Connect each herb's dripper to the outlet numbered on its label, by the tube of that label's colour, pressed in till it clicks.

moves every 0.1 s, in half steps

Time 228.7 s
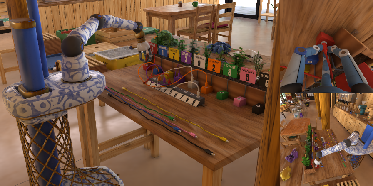C522 R510655774524597508575476562003t500482644i505504646m496500645e434576717

R497528500
R497530500
R496530501
R495524507t500524485i471475463
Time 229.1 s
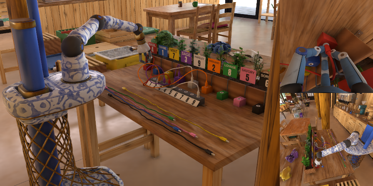C522 R510659773524597508575477562003t500487641i493507641m497495644e435577717

Ri475474466m537486461
hold
hold
Ri475474465
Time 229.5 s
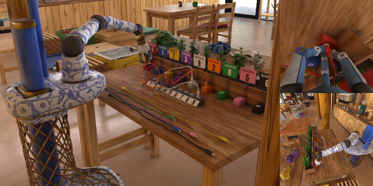C522 R510659773524597508575476562004t500487642i493508642m497495644e435578717

Rm537486460
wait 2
R497504508
R497500508
R498498510
R498494510
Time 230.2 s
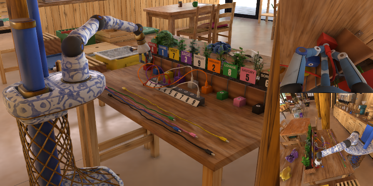C522 R510659773524597508575477562005t500486642i492507641m497494644e435577717

hold
Rt500525484
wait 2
Rt500487504i504500502m511502492
Rt500484504i516510507m494512501
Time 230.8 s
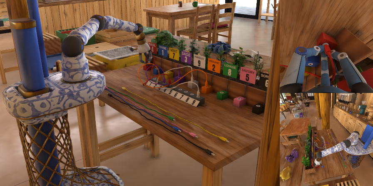C522 R510658773524597508575477562008t500482643i493508642m496494644e435577717

Rt500485504i517510507m494512501
Rt500484504i516510506m496516500
Rt500480504m497517499
Rt500477504i504503501m490512502
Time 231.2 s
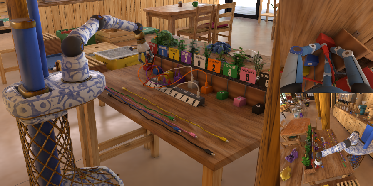C522 R509658774524597508575477562030t500466647i509517649m491512643e435577717

Rt500479504i503505501m491502503
Rt500503500m491496504
Rt500513499i501505500m491492504
Rt500514498i499505499m498496501
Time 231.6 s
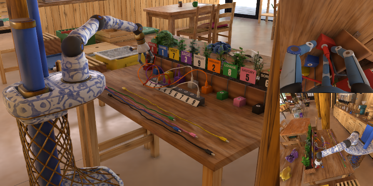C522 R509658774524597508575476562037t500464648i510518649m479508648e435577717

Rt500508498i497505499m502500499
Rt500504499i496505499m505502499
Rt500504499i496505500m503502499
Rt500505499i496505500
Rt500506499
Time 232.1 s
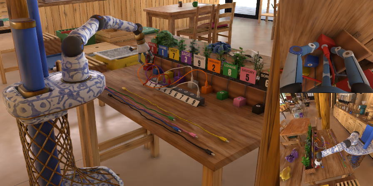C522 R509658774524597508575477562031t500469647i508519648m483509647e435577717

Rt500510500i509494499m498502500
Rt500511500i512493497
Rt500511499i514493497m498502500
Rt500512498i507496499m498501500
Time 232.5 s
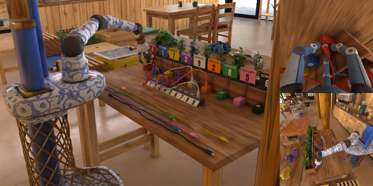C522 R509658774523597508575477562031t500473648i519512646m481511647e435577717

Rt500512497i502499500
Rt500512497
Rt500512496
R504496502504502502500t500509497
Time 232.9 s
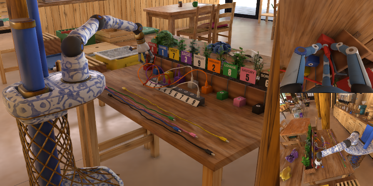C522 R509658774523597508575477562029t500477648i520511646m480511647e435577717

R503486500505504503500t500509496
R502478499505504503500t500509496
R499476498507504505500t500506497
R496478498507504505500t500496501m500501500
